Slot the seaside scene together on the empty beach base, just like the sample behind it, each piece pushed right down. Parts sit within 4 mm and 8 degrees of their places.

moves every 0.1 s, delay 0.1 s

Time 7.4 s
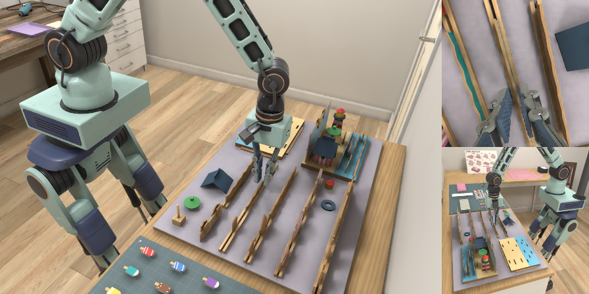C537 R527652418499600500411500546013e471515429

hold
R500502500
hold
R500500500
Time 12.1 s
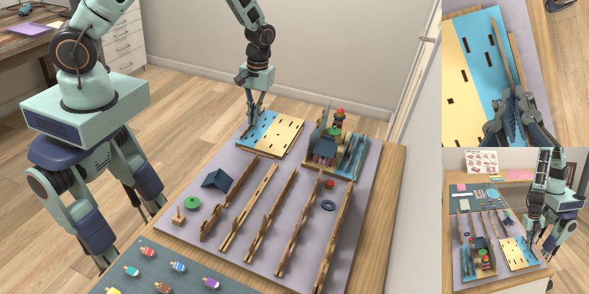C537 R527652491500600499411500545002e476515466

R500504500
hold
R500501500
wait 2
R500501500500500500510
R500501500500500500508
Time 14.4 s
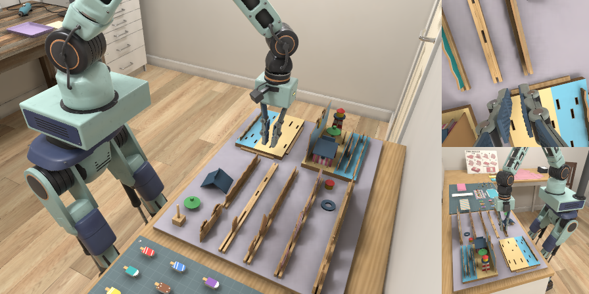C537 R535641445499600500411499545014e471511443

R509504451
R509505452
R507508457
R506511464
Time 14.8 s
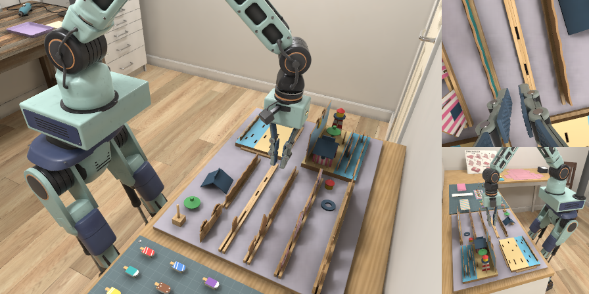C537 R538643424499600500411499545014e473516432

R504515474
R503519485
R502519494
R501515498
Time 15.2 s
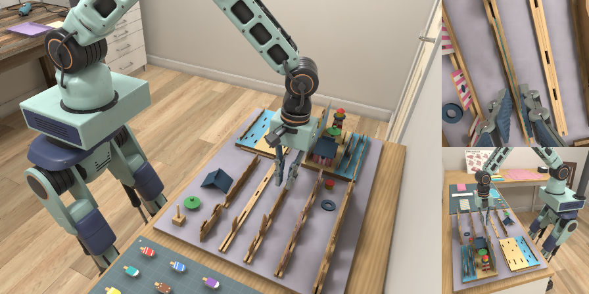C537 R540649412499600500411499545014e476522426

R500509500
R500504500
hold
hold
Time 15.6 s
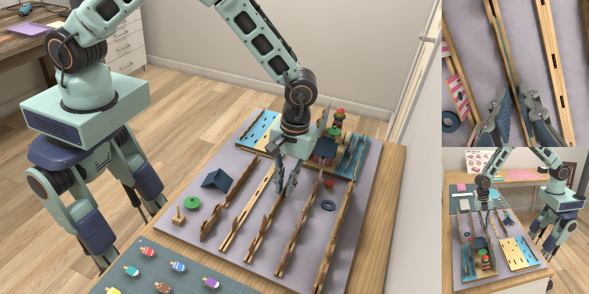C537 R541653411499600499411500545014e478524425

hold
R499500501500501500500
hold
hold
R500499500
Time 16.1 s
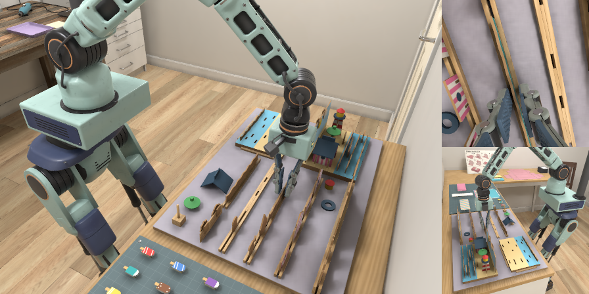C537 R540654412499600499411500546014e478524425

hold
hold
R500500500500500500486
hold
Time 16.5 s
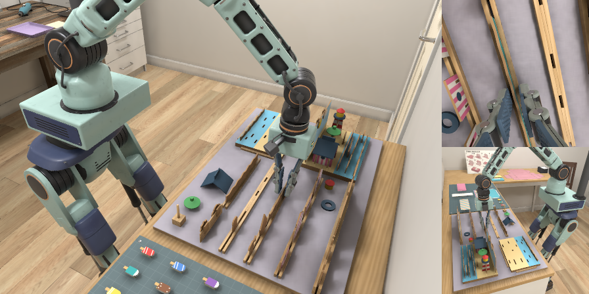C537 R540653412499600499411500546014e478524425

hold
hold
hold
hold
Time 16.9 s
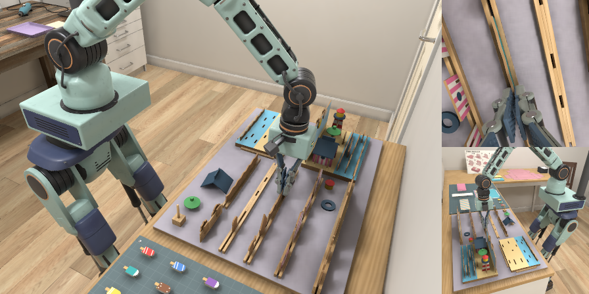C537 R540653412499600499411500546002e478524425

R500499500
R500493500
R500486501
R499484505
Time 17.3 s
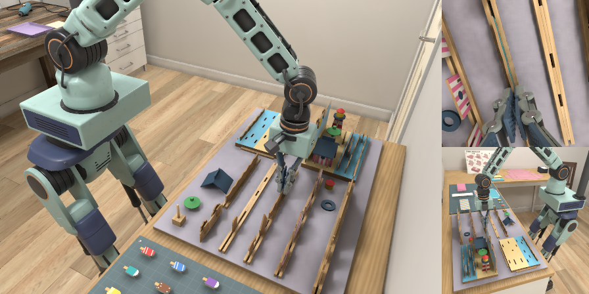C537 R540651412499600499411500546002e477523425

R498486512
R497488527
R495490541
R495491548
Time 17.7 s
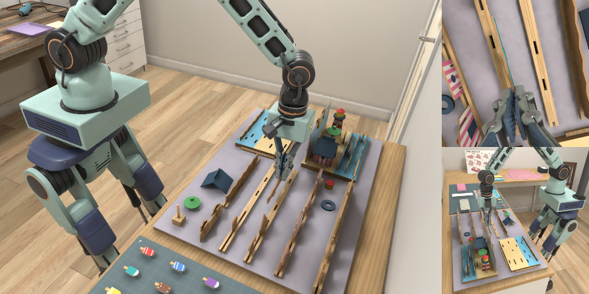C537 R539645420500600499411500546002e475518429

R494492550
R494493552
R494494552
R494496552
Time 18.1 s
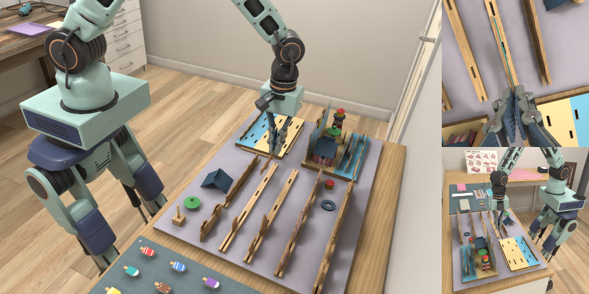C537 R537642442500600499411500546002e473513440

R494498551
R494501552
R495502551501500500500
R494505550e503502526
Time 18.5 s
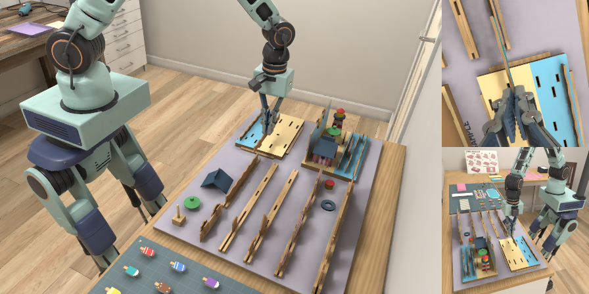C537 R535642465500600499411500546002e472511451

R494507548
R495509541
R497510533
R498510521
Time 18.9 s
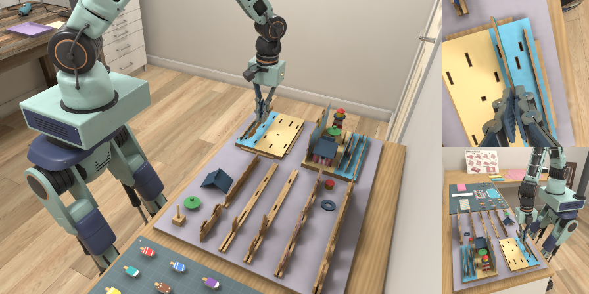C537 R532645484499600499411500546002e474513461

R499509511
R499507504
R500504500
R500502499
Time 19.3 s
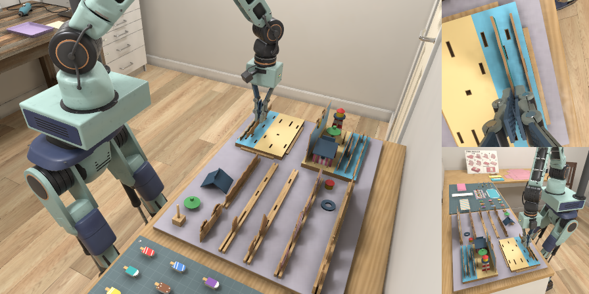C537 R532648488500600500411500546002e476515465

hold
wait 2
R500501500
R500503500500499501500
R500504500
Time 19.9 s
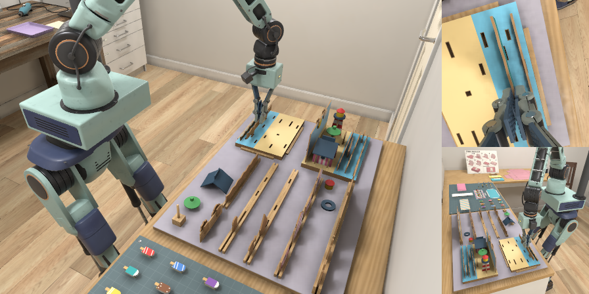C537 R532649488500600500411500546002e476515465

R500505500500500501500
R500505500
R500505500
R500505500
